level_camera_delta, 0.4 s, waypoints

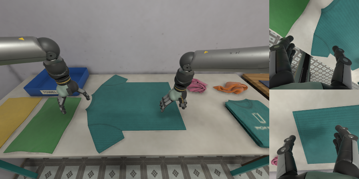R 229 519 416, 0 100 0, -100 0 0, 115, tips 0 -66 147, 23 67 148, 0 67 148, -23 67 148. L -321 459 395, 0 100 -1, 80 0 60, 112, tips 0 65 147, 23 -65 148, 0 -65 148, -23 -65 148. Base. Head 0 42. Camera 672, 0 67 74, 100 0 0

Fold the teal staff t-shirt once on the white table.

R512505491500500500495t500502498i500495499m500495499r500495499 L523506480500468500501t500500498i500503498m500503498r500503498 B500500500
